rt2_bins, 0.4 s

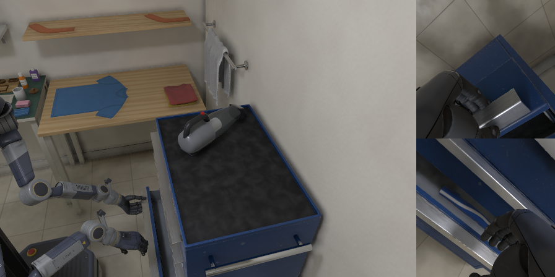R 499 -201 656, 0 0 -100, 100 7 0, 49, tips 15 15 124, 21 78 126, 4 78 125, -13 79 121, -28 81 109. L 561 138 533, 99 0 -14, 14 -1 99, 9, tips 16 -27 124, 20 -53 125, 5 -48 123, -13 -52 122, -27 -62 109. Base. Camera 609 -949 1826, 20 74 -64, 97 -26 0

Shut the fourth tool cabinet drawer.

0 126 128 130 128 128 128 125 128 128 128 128 128 128 128 128 128 128 128 128 128 128 128 179 128 128 128 128 128 255 128 128 128 128 128 128 128 128 128 128 128 128 128 128 128 128 128 128
